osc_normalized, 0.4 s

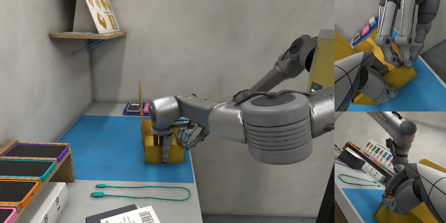R 554 -18 919, 56 35 -75, 62 41 66, 17, tips 17 40 133, 25 69 135, 6 77 135, -11 66 131. L 631 -10 874, 1 5 -100, -6 100 5, 5, tips 16 -37 135, 24 -59 135, 6 -58 134, -12 -58 132. Base. Camera 632 732 1316, -1 -94 -34, -100 0 3

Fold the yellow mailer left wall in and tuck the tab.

[0.013, -0.011, -0.163, -0.052, 0.121, -0.023, 0.84, 0.000, 0.000, 0.000, 0.000, 0.000, 0.000, 0.000, 0.000, 0.000, 0.000, 0.000, 0.000, -0.018, 0.001, -0.023, -0.005, 0.009, -0.001, 1.00, 0.000, 0.000, 0.000, 0.000, 0.000, 0.000, 0.000, 0.000, 0.000, 0.000, 0.000, 0.000, 0.000, 0.000, 0.000]
